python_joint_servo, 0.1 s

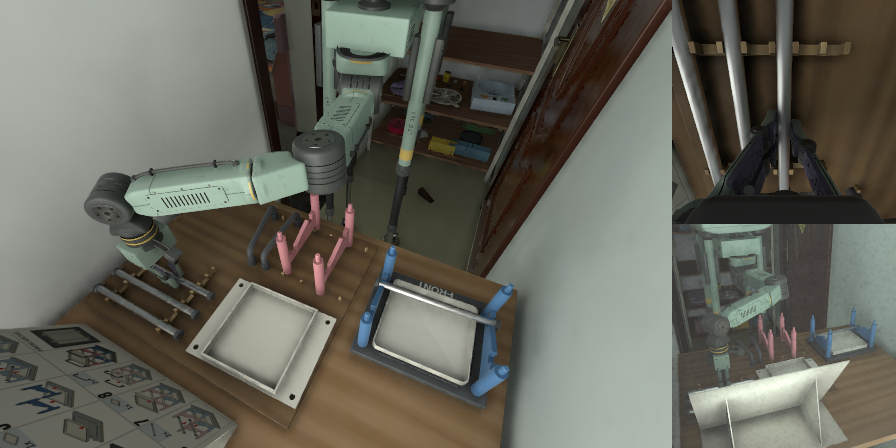R joints -10 96 96 74 -97 -86 33, 779 -275 32, 0 0 -100, -99 11 0, 14. Torso joints 606. Base. Camera 1006 213 643, -62 -23 -75, -34 94 0
arm.servo_j([-0.180, 1.669, 1.668, 1.289, -1.695, -1.507, 0.579])
arm.gripper.move(0.014)
torso.move(0.606)
base.move(0.000, 0.000, 0.000)

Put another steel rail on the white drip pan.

arm.servo_j([-0.181, 1.684, 1.670, 1.290, -1.709, -1.509, 0.580])
arm.gripper.move(0.000)
